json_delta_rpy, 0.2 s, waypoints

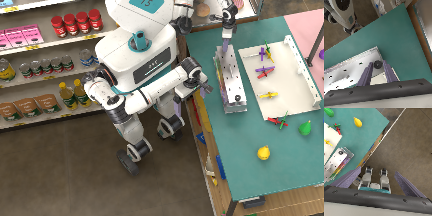R 373 14 367, 0 0 -100, 0 -100 0, 128. L 120 501 118, 0 0 -100, -64 77 0, 38. Base. Camera 964 -540 1728, -42 29 -86, 64 76 -6

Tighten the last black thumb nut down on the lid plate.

{"right": {"position": {"x": 0.1, "y": 0.0, "z": 0.0}}, "left": {"position": {"x": 0.3, "y": 0.3, "z": -0.2}, "rotation": {"roll": 0.0, "pitch": 0.0, "yaw": 28.0}}}
